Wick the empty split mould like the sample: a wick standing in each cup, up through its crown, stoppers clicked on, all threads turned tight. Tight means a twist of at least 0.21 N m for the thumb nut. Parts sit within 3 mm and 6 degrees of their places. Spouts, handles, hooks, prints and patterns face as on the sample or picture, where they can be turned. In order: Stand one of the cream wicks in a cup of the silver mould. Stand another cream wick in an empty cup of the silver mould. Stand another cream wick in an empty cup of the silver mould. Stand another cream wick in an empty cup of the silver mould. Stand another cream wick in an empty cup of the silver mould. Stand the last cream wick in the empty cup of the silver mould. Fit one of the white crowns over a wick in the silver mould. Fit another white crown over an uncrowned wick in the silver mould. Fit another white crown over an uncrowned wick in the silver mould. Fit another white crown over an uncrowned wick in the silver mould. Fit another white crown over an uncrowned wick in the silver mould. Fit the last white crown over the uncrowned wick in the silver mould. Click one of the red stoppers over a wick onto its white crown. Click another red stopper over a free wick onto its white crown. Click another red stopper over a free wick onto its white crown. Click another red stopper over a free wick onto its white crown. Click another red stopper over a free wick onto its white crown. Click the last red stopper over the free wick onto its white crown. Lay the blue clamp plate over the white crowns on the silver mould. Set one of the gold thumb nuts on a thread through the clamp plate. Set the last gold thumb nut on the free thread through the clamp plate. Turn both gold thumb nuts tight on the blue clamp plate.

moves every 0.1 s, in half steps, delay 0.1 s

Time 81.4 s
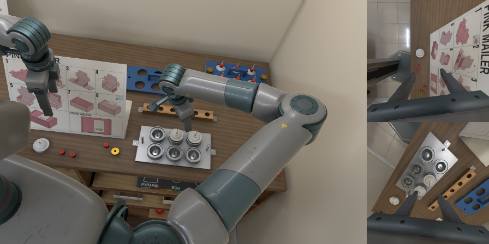C557 R528707383521597511456500590067e585623329 L413692378489599498484500599082e337633393

R624446537494500509500 L445586468496452513500
R625450536496500509500e539480441 L442586465496450513500
R625452536496500511500 L441586459494450513500
R626452538496500511500 L440586455494452511500
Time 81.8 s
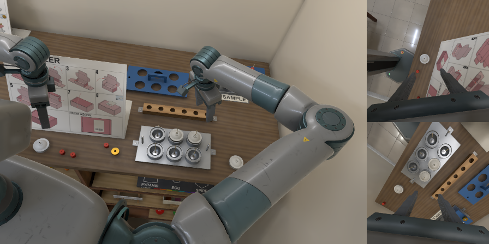C557 R548699389516599507456500590067e592620319 L404706373483598492458500591082e331641389

R626454538496500511500 L446590452494456509500
R626454538496500509500 L450592455496462509500
R628454538496500509500 L465580466497472505500
R628454538496500509500 L480562480
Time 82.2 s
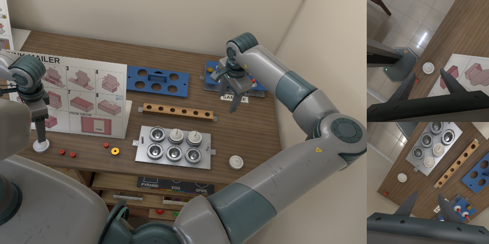C557 R565693395510599505456500590067e595619315 L396719367480597485440500580082e325646384

R628456538496500509500 L492538489
R626462538496500509500 L497518495500498500500
R615480534496500509500 L499506496
R600500529497500507500
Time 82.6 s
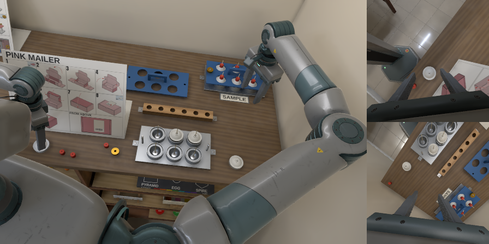C557 R588685402503600501456500590067e593619317 L394727364481597483434500575082e323651382

R569518519499500504500 L500500498
R541526510
R519522504
hold
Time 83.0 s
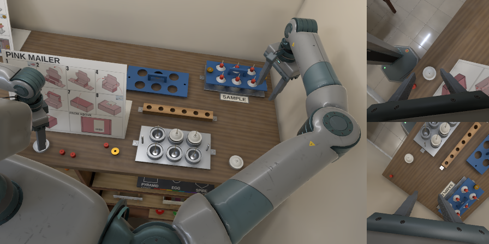C557 R599688406500600500456500590067e591621320 L394727364480597483434500575082e323651382

hold
hold
hold
hold
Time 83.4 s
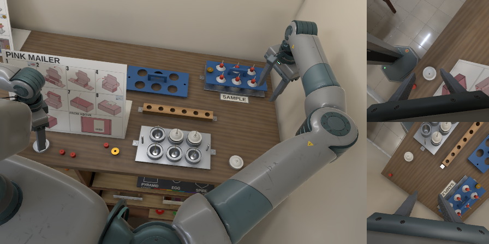C557 R599689406500600500456500590067e591622320 L394727364481597483434500575082e323651382

hold
hold
L498498500
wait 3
L500508498
L498520498
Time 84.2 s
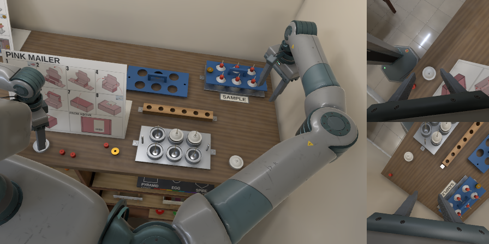C557 R599689406500600500456500590067e591622320 L394727365481597483434500575082e323651382

L498540500
L496554501
L496558501
L498550500e508518500
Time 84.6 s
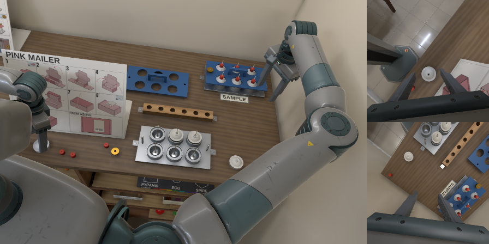C557 R599689406500600500456500590067e591622320 L393735365480596483434500575082e323654381

L498540500
L500530498
hold
hold
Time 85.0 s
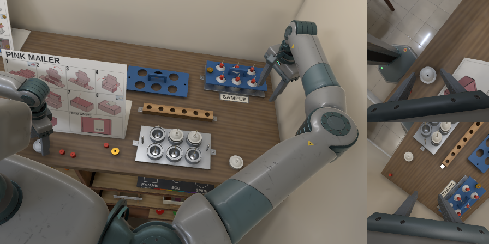C557 R599689406500600500456500590067e591621320 L393740365480597483434500575082e324656381

L500502498
hold
L500500498500500500460
L500500498500500500460
L500498498500500500460
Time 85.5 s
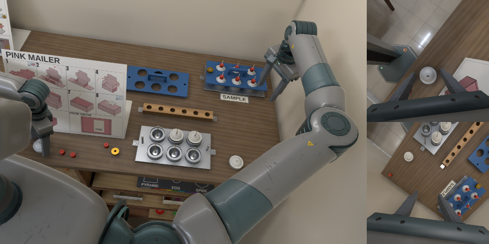C557 R599689406500600500456500590067e591621320 L393741365480597483434500575061e324656381

L500498498500500500490
L500496498500500500490
L500486500500500500490
L506470499
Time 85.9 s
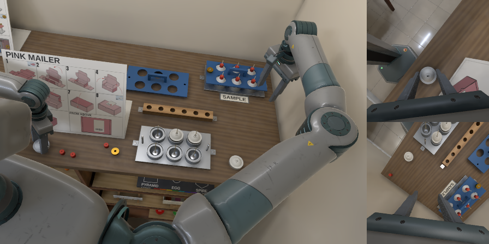C557 R599689406500600500456500590067e591621320 L393740365480597483434500575054e324656381

L527450503
L554434506
L586430511
L611438515
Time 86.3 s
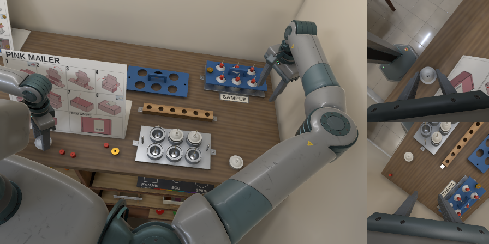C557 R599689406500600500456500590067e591621320 L400732366481597483434500575054e330654386

L628448517
L638458517
L640462517e649498562
L642466517e647492554
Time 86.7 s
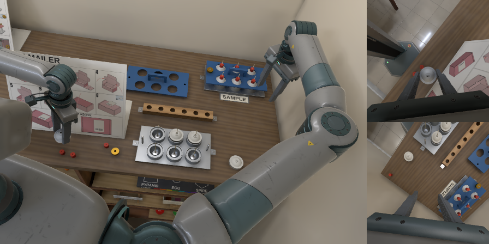C557 R599689406500600500456500590067e591621320 L421725369480596482434500575054e351654397

L642466517
L642466517
L642466517
L640466517
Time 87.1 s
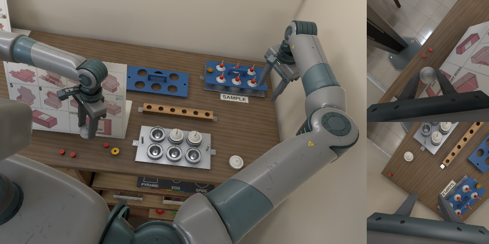C557 R599689406500600500456500590067e591621320 L443719373480596482434500575054e374653404

L640466517
L640466517
L640466517
L640466519
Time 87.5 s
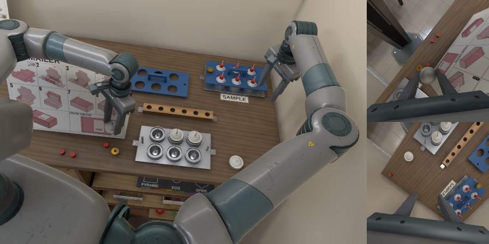C557 R599689406500600500456500590067e591621320 L466714376480596482434500575054e396650405

L640468519
L638470519
L634482518
L624498516e620488466
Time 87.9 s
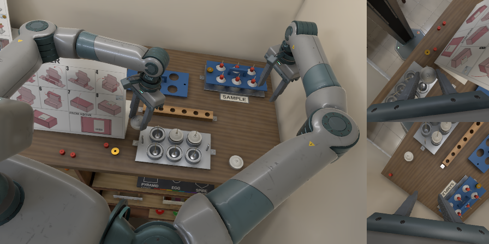C557 R599689406500600500456500590067e591621320 L488710379480596482434500575054e417647402

L594526512e591506468
L563550508e562520473
L531558504
L511554502
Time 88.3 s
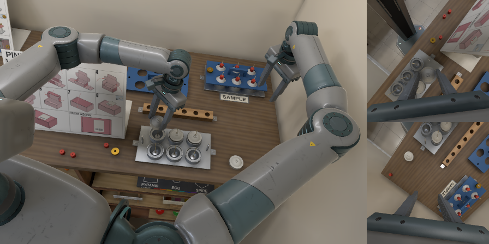C557 R600689406500600500456500590067e591621320 L501716380480596482434500575054e429648398

L500534502502500500500
hold
hold
hold
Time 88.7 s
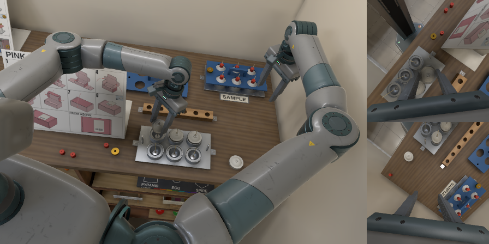C557 R599689406500600500456500590067e591621320 L502720381480596483434500575054e430651397

hold
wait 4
L494498499
hold
hold
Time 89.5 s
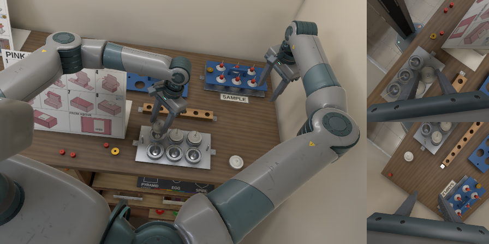C557 R599689406500600500456500590067e591621320 L501720381480596483434500575054e430651397

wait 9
L495498497
L493500495
L493502497500500498500
L495504497
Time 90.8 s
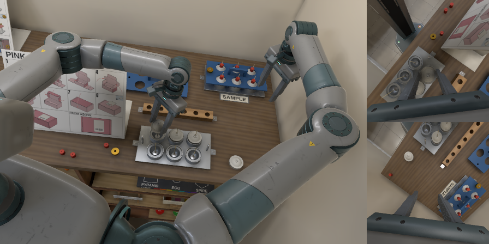C557 R599689406500600500456500590067e591621320 L501720381480596483434500575054e429651397

L496506499
L498510498
L498512498
L498512498
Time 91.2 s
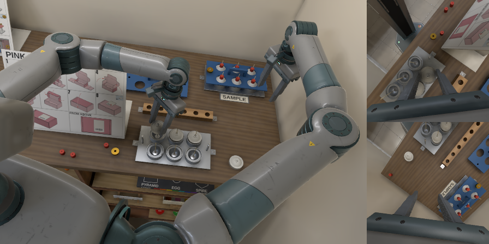C557 R599689406500600500456500590067e591621320 L501721381481597483434500575054e429652397

L498508498
hold
hold
hold
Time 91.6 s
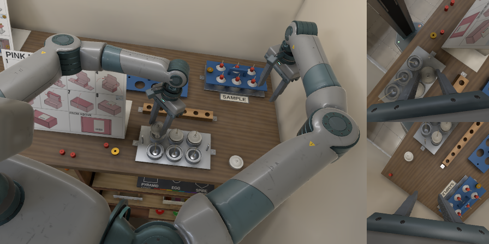C557 R599689406500600500456500590067e591621320 L501723381481597483434500575054e429653397

L498512498
L498526498
L496540499
L496546499502500500500
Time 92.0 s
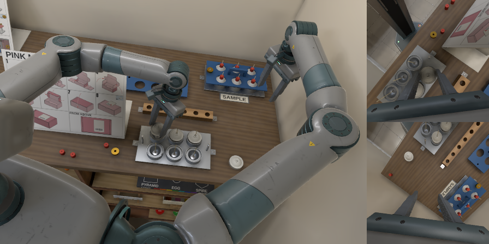C557 R599689406500600500456500590067e591621320 L501727381480596482434500575054e429655396

L496540499
L498530498
L498518498
L498508498500500500513
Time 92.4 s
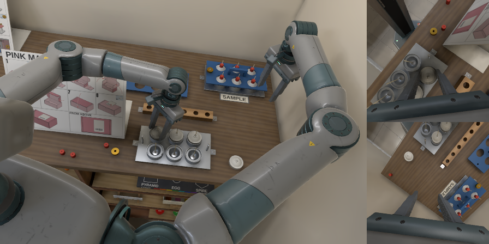C557 R599689406500600500456500590067e591621320 L500732381480597483434500575054e429658396

L498502498
hold
hold
L498496498
L498484498
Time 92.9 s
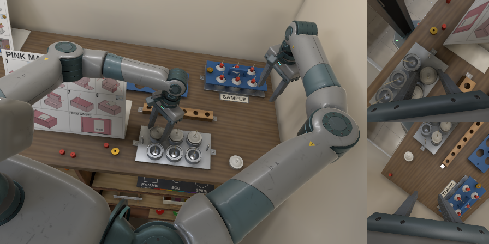C557 R599689406500600500456500590067e591621320 L501733381480597483434500575067e429659395

L498468498
L498436498e504460509
L496408501
L495388507
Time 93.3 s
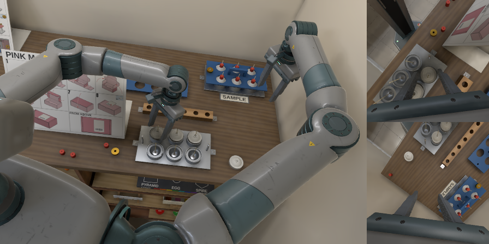C557 R599689406500600500456500590067e591621320 L501725381480597483434500575067e429654397

L490384520
L482398551502500498500
L472420583503500495500
L461448614505500493500
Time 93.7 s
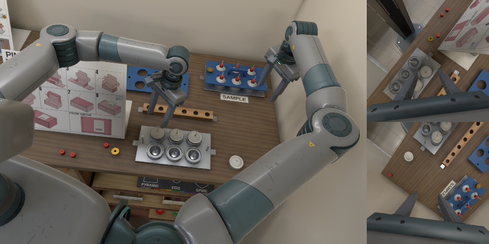C557 R599689406500600500456500590067e591621320 L499710385481597484434500575067e427646399

L456470629507500493500
L454486636507500493500
L454492640507500493500e460480512
L452494640507500493500
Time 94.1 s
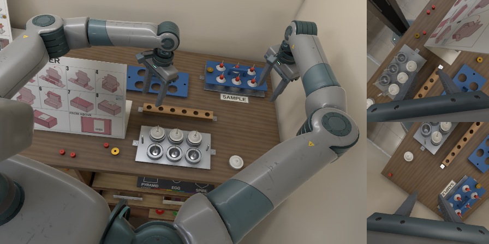C557 R599689406500600500456500590067e591621320 L492705408485598487434501575067e418641403

L450494640509500492500
L446496637509500492500
L441496634509500492500
L432496632509500492500
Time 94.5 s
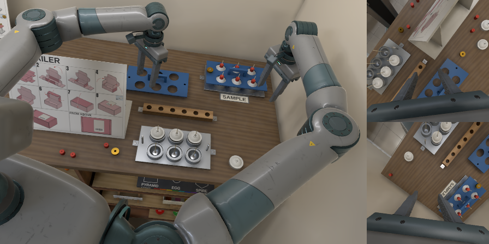C557 R599689406500600500456500590067e592621320 L485705430490599490434501575067e412638404

L423496627509500492500
L414496619509500492500
L404496613509500492500e453490507
Re492500512 L393496599509500492500
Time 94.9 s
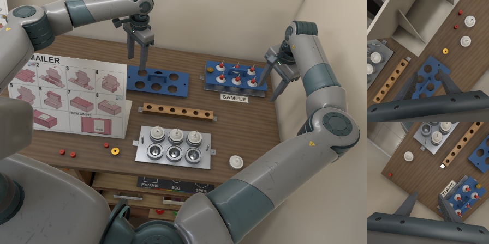C557 R599689406500600500456500590067e592621320 L472705450494600494434501575067e406638405

L383494589509500492500
L372496572509500492500
L367502557
L374518543507500495500
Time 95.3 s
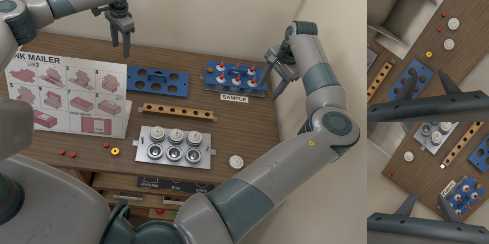C557 R599689406500600500456500590067e592621320 L456704462497600497434500575067e395636407

L392534532
L426544519504500497500
L457542511
L482530502
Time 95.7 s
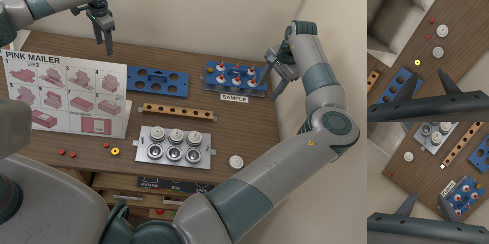C557 R599689406500600500456500590067e591621320 L440710467500600500434500576067e380640406

hold
hold
hold
L498498498
L498498498
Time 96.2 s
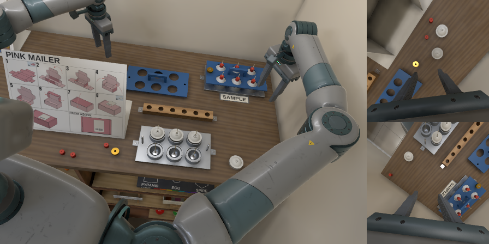C557 R599689406500600500456500590067e591621320 L439713467500600500434500575067e379642406

B500501499
B497508494
B493520483
B488534471
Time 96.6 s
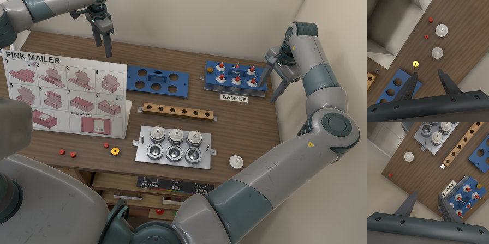C557 R600690404500600500457500590067e591621319 L440713468499600500435500576067e379642406

B484546461
B481553455
R493494497500500500500 B481556453
B482554454
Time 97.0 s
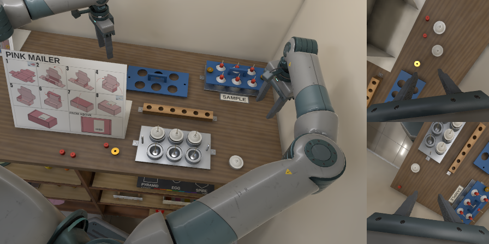C557 R591688381501600500470500595067e572620298 L442712466500600500446500584067e374641414

B484548458
B487538466
B491525478
B496511490
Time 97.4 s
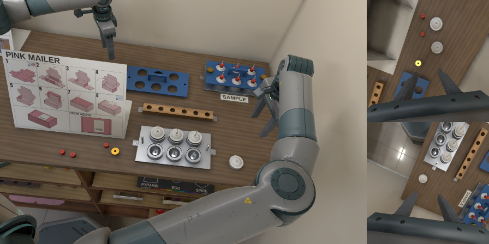C557 R585688366500600500480500598067e556621285 L445713466500600500455500589067e373642420

hold
hold
hold
hold
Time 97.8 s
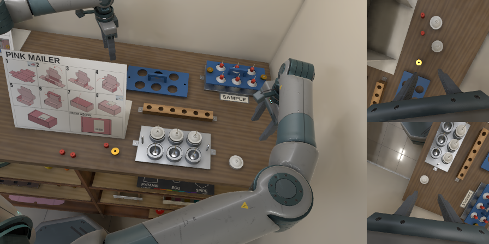C557 R586690365500600500480500598067e556621284 L446713465499600500456500590067e373642421

hold
hold
hold
hold
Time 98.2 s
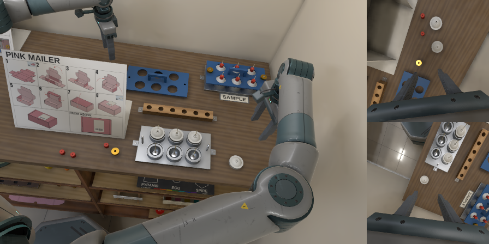C557 R585689365500600500480500598067e556621284 L445712465500600500455500590067e372641421

hold
hold
hold
hold
